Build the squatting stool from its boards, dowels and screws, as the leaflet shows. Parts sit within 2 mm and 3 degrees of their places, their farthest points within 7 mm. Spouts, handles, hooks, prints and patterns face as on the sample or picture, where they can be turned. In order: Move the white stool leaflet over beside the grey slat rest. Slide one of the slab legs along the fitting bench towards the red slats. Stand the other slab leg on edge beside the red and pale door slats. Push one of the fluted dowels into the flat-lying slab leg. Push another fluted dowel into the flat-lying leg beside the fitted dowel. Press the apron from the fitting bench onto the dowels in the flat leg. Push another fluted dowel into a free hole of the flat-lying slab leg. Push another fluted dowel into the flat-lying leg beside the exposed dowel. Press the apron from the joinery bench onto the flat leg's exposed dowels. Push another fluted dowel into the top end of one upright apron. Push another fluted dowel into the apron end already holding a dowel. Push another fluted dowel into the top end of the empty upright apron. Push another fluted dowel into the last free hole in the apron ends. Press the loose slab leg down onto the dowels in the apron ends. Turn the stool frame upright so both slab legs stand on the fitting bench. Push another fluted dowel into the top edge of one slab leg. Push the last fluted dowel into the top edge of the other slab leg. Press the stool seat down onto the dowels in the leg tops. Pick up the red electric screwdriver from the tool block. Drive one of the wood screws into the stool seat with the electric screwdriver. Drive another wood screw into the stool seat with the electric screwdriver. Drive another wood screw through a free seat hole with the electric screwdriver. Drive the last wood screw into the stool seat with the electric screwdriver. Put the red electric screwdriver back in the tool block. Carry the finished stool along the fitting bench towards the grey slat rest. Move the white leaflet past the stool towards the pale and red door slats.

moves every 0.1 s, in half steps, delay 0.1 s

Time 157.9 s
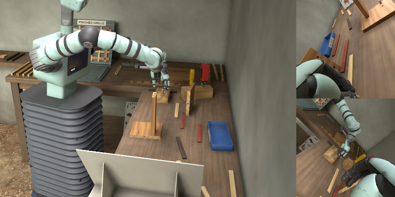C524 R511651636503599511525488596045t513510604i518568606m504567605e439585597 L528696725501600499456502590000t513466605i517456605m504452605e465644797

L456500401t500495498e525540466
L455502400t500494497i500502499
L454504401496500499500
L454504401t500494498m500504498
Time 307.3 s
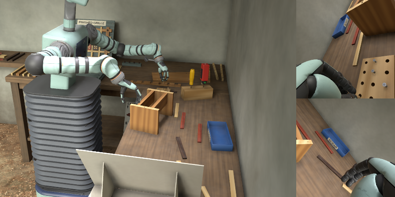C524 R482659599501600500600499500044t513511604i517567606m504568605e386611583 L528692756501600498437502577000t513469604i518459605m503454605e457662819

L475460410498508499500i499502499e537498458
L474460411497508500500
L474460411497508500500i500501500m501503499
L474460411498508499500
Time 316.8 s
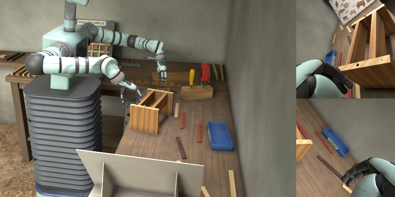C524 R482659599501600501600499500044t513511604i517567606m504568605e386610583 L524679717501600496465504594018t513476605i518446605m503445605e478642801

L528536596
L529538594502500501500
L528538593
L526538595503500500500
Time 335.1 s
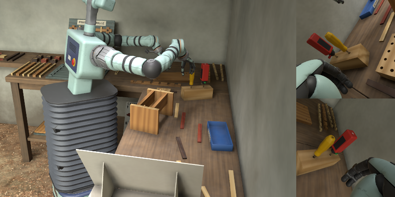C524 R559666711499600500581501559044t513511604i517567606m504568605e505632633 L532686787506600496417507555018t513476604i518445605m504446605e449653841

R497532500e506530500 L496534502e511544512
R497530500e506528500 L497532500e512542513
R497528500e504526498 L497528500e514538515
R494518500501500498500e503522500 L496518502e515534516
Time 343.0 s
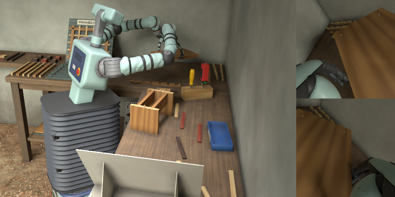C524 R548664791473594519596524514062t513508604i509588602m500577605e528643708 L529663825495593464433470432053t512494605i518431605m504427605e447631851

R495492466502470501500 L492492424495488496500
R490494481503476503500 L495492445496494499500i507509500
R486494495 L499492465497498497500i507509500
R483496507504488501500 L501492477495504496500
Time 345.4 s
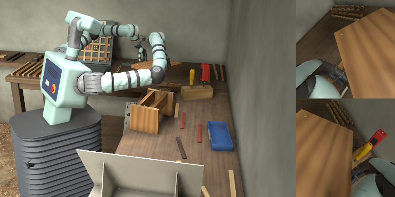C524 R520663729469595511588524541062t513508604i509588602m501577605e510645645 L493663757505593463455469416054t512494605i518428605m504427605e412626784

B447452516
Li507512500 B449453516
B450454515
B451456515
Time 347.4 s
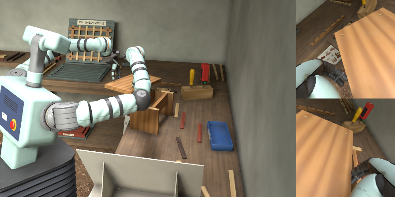C524 R490663658468594506581524553062t513508604i509588602m501577605e492646573 L460663681510593464467469411055t512494605i518427606m504427605e375626696

hold
hold
hold
R485494505 L509494487498506496500
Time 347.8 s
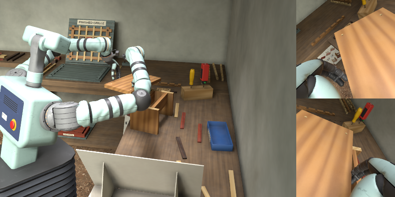C524 R490663658468595506581524553062t513508604i509588602m501577605e492645573 L459663681510593465467470411055t512494605i518427605m504427605e375626696

R494494500503488503500 L518492479498504496500
R511494494504484501500 L532492469500500494500
R537496485506480500500 L555494455501496493500
R561498479507476498500 L576496444501492493500i507512500
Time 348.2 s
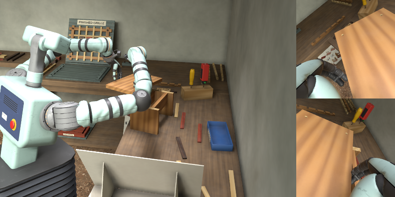C524 R493663657468595506580524555062t513508604i509588602m501577605e493646572 L462663680512593465470470410055t512494605i518427605m504427605e378625694

R572506475508474499500 L587502440504490493500
R571516474508474499500 L587512440504490493500i508513500
R554528481507478498500 L570528447502494491500
R535538488506482500500 L552538458501498493500
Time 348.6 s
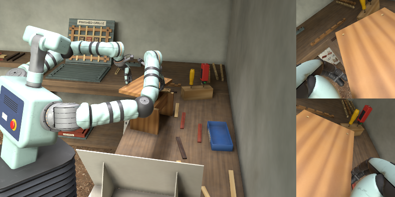C524 R512666651469595505573521565062t513508604i509588602m501577605e495651567 L479665670517594470480473406055t512494605i518426605m504427605e394625683

R508536499504484501500 L531536474500500494500i507515499
R488526505 L513528485
R481512507 L505512488
hold
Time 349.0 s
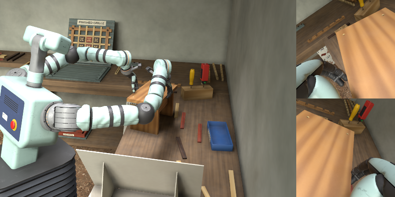C524 R520675648469595504570520569062t513508604i509588602m501577605e495656564 L486674666519594472485475404055t512494605i518426605m504427605e401629678

L504492490500508494500
hold
hold
R478496510504490501500 L506494490
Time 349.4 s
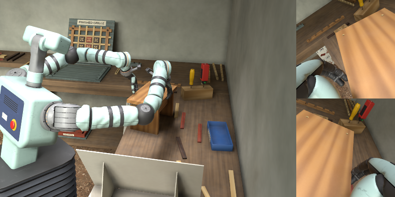C524 R520675648470595504570519569062t513508604i509588602m501577605e495657564 L485675666519594472484475405054t512494605i518427605m504427605e401630678

R478498510 L506498490500504494500
R478500510504488501500 L505500488
R478500510 L505498488500504494500
R478496510504488501500 L505496488
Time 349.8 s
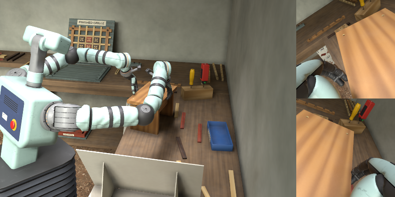C524 R520676648470595504569519569062t513508604i509588602m501577605e495658564 L485676666520594473485476404054t512494605i517427605m504427605e401630678

hold
hold
hold
R476496509 L506494490
R476500509 L505498488498506496500i508514500
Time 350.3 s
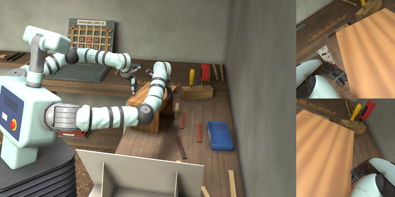C524 R520677649470595504569518570062t513508604i509588602m501577605e495658564 L485676666521594473486476404054t512494605i518427605m504427605e401630678

R478500510503488503500 L506500487
R479498509 L508500488
R478496507 L506498490
R476496509
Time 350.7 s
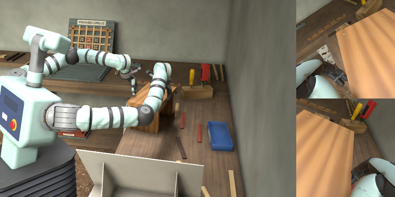C524 R520678649470595504569519570062t513508604i509588602m501577605e495659564 L485678666521594473487476404055t512494605i518426606m504427605e401631678

R476498509 L506496490
hold
L506496490
Li507515499
hold
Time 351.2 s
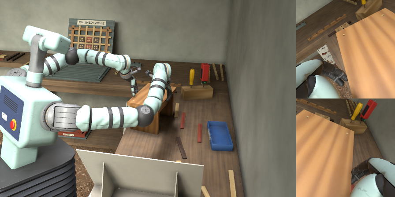C524 R520679649470595504569518570062t513508604i509589602m501577605e495659564 L485678666521594474487476404055t512494605i518427606m504427605e401631678

hold
R482494508499490504500 L502494491491508498500
R489492506492490506500 L498492496486508501500
R499490504488490508500 L492490501483506501500i507515498
R504488501488492508500i508487503 L485490502483506501500
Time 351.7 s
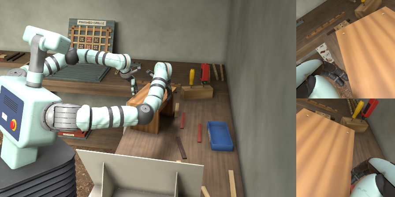C524 R520678649469595501568522570061t513508604i509587602m501576605e494658566 L485678667519593469487472405054t512494605i520428606m504427605e400631679

R501488498493492505500 L484490500489506501500
R495490496t500497500i504492501 Li501507499
Ri503492501 Li500501500
Rt500498500i503491501 L497494497i499498501
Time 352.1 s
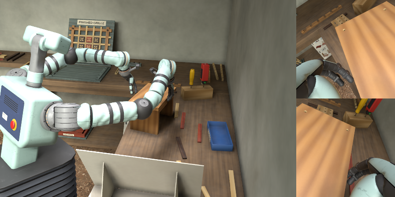C524 R522678649465594494565529570057t513508604i514582604m503573605e493654571 L482677667518591462486464408048t512494605i525439604m504427605e398632682

R496496499500500500500i503489501 L496496499500500500500i499496501
Ri504489501 Li498494501
Ri503488501 Li496492501
Ri503488500 Li496493500
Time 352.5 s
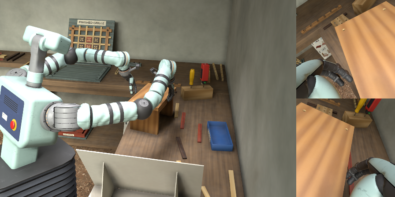C524 R523678648465594494566529570057t513506604i516577605m504573605e493654571 L482677667517591462486464408050t512494605i524435605m504427605e398632682

Ri503490500 Li496494500
Li497496499
R493492499i502496500 L496496502i497497500
R493488499500496500500i501497500 L492496503i499499500
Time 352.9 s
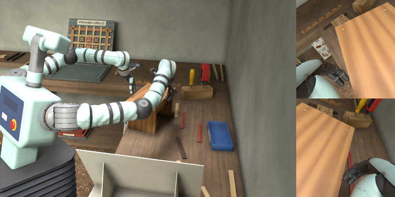C524 R523678648465594494565529570052t513506604i519568605m504573605e493654571 L482677667517591462486464408054t512494605i519427605m504427605e398632682

R493486499501494498500i501498500 L490494505498502499500
R492488501i501500500 L489492506i500501500
Ri500501500 L490494505i500501500
Ri500501500
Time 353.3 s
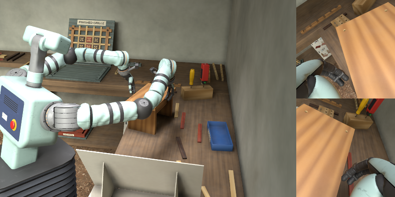C524 R523677648466594493564529571052t513506604i519568605m504573605e493654571 L481677668517590461485464408055t512494605i517426605m504427605e397632683

Ri500502500
Ri501502500
Ri501503500
R494490500 L496492499
R494478500i501503501 L496480499
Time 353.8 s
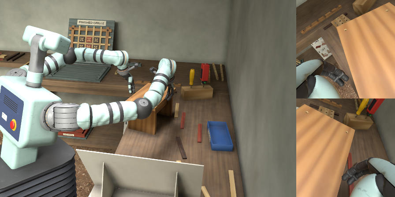C524 R522677648466594493564528572053t513506604i518570605m504573605e493654571 L481677668517590461485464408055t512494605i517427605m504427605e396632683

R495468506504498501500t500501500i500501501m500499500 L502466504503502497500
R496460517511492499500 L515460510512506492500
R498462530518488495500i499499500 L527462515520508489500
R501476538525486493500 L535476520526508485500
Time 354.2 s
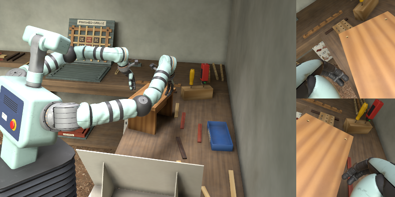C524 R522671651466594496562526575054t513506604i518573606m504572605e492651573 L483671670519592465482468407055t512494605i517427605m504427605e397629682

R503488545529484491500 L541490523530510484500
R500494548529482491500 L543494524531512482500
R500496545529482491500 L540494524531510482500
R499494541528484492500 L537494522530510484500
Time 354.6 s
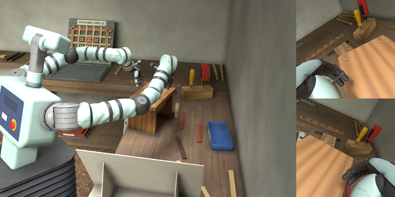C524 R523668661471595511553506585053t513507604i518572606m504572605e491652576 L492668675527595483472491405055t512494605i517427605m504427605e400630679

R498494533524488494500 L530494518525508487500
R497494521517492496500 L519496511516506490500
R497496513510494498500 L510498506509504492500
R496496505504498498500
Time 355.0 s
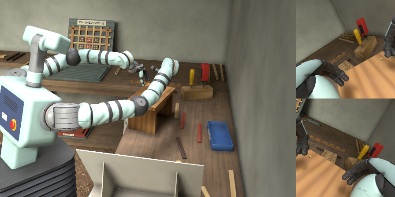C524 R524667669473593525544489589053t513507604i518572606m504572605e489655579 L500667680535594498466511407055t512494605i517427605m504427605e403632677

L497496500501500498500
hold
hold
hold
R496498499
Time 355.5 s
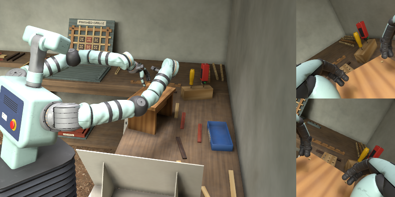C524 R524667670474593526543487589053t513507604i518572606m504572605e489655580 L501667680537593499466513407055t512494605i517427605m504427605e403632677

R493496499
R493496499
hold
hold
R494506498 L496508502
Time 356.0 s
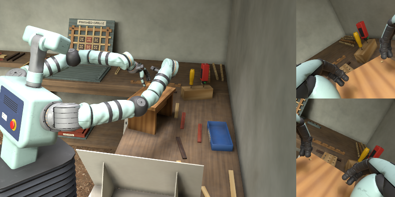C524 R524667670474593526543487589053t513507604i518572606m504572605e489655580 L501667680537593499466513407055t512494605i517427605m504427605e403632677

R491518498 L496520502
R491532495 L493534502
R491538495 L492542503
R493532496 L493534502500498500500
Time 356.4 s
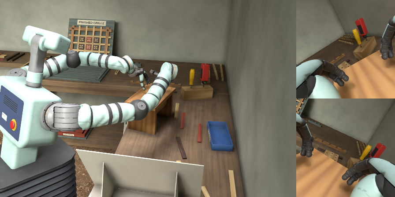C524 R523673670474593526543487589053t513507604i518572606m504572605e489659578 L500674681537593499466513407055t512494605i517427605m504427605e402635678

R493520496 L494522498
R494514495 L495518496
R497518497 L498524496
R498522499 L500526497t498503500
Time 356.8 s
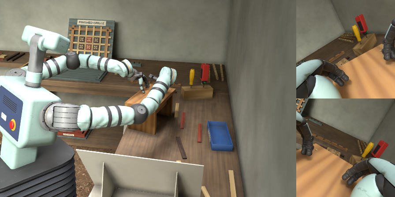C524 R522677669474593526543487589050t513510604i518572606m504572605e489663576 L499678681537593499466513407052t514491604i517427605m504427605e402638679

R498526499t500497500 L501532498t497505500
R500530503t500495501 L503536500t496507500
R502534504t500492501 L507540501503500503500t494510500
Lt492513501
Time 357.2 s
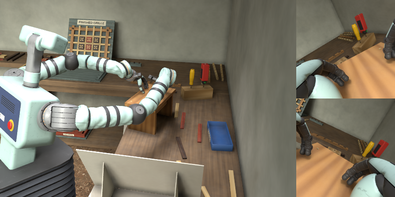C524 R521678668474593526543487590045t513515603i518572606m504572605e489664576 L498678679538593498466512407047t519486603i517427605m504427605e402639679

R503534508t500488501 Lt489515501
Rt499485501 Lt486515501
Rt499483501 Lt483516500
R504532511t499481501 L510534504t481516499
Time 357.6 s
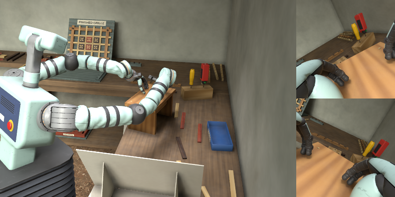C524 R521678667474593526542487590044t513516603i518572606m504572605e489664576 L498679679538593497466511407049t522489604i517427605m504427605e402639679

R504522511t499480501 L510524504t479516498
R505506510 L510510504t478517497
R505480510t500480499 L507484504t477516496e505482491
R500454506t499481498 L503458503t477514495e501470490
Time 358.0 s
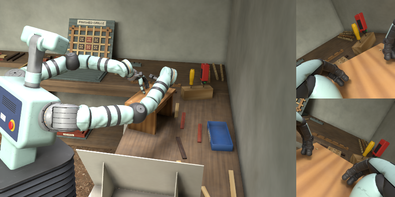C524 R522678669473593525542489590052t514508605i518572606m504572605e489663577 L499678681537593497466510406056t517496605i517427605m504427605e403639679

R494440500t499493499 L496446499t483507496
R490450496503500497500t499505501 L491450495t506494501
R491474495t500510501 L493474496t514489503
R496494499t500509501 Lt514490503
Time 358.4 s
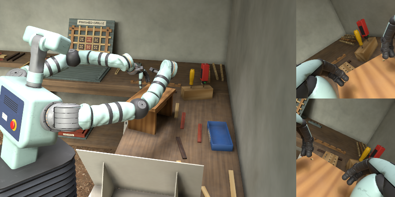C524 R522668670474593526543487590062t512498604i518572606m504572605e489658578 L500669681537593500466513407063t501503603i517427605m504427605e402633678

Rt500507500 Lt508494501
hold
Rt500503500
hold
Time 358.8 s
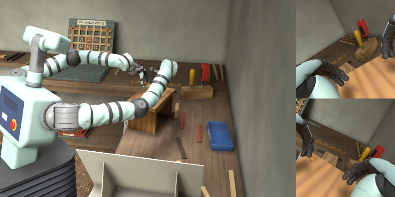C524 R522668670474593526543487590054t513506605i518572606m504572605e489657578 L500669681536593500466513407055t512495604i517427605m504427605e402633677

L494498498
hold
L496500499
hold
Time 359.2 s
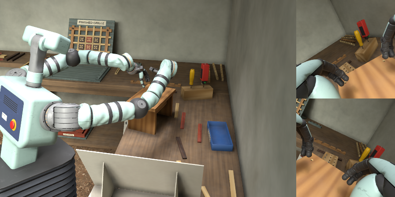C524 R522668670474593526543487590053t513507605i518572606m504572605e489657578 L500669681536593500466513407055t513495604i517427605m504427605e402633677

hold
R497496497 L496496499
R495484496e492484509 L496484499e504508495
R494466498501500498500e481464513 L495466496501500498500e501506490
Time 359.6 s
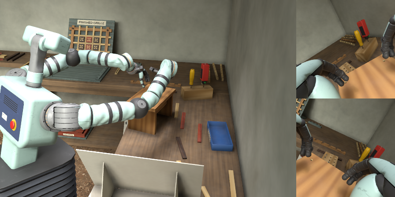C524 R522668670474593526543487590053t513507605i518572606m504572605e489657578 L500668681536593500466513407055t513495604i517427605m504427605e402633677

R493450496e470444516 L494452498e500494482
R492444493e467430519 L491446498e500486476
R493446496e465426522 L494446498e502486473
R497454500e465426525 L498454499e504486471
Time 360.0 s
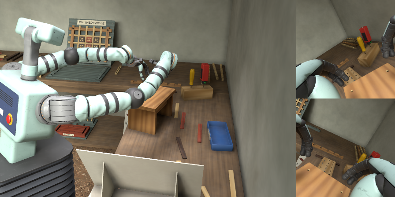C524 R522656669475593527542486589053t513507605i518572606m504572605e485646580 L499657680537593501466514407055t513495604i517427605m504427605e401630675

R500462500e466428524 L499464502e502484473
R498468499e466426521 L499468502e501482474
R493458496e467420516 L497466500e502482470
R487442494501500496500e472424508 L497464500e504482469
